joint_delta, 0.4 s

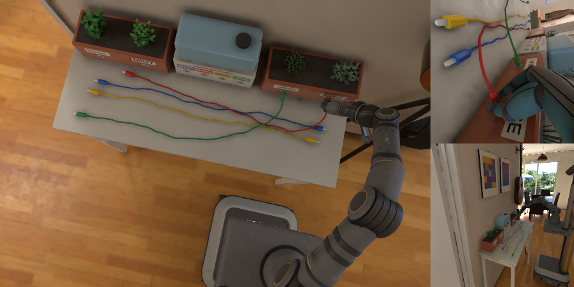R joints 25 54 7 76 -130 -55 25, 594 -56 50, 48 3 -88, -5 100 0, 3, tips 17 29 104, 14 51 105, 6 38 53. Torso joints 579. Base. Camera 236 266 1138, 14 1 -99, 21 -98 2

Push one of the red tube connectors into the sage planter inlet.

R507484502529509511485497t498526487i505472485m500500500 B500500500
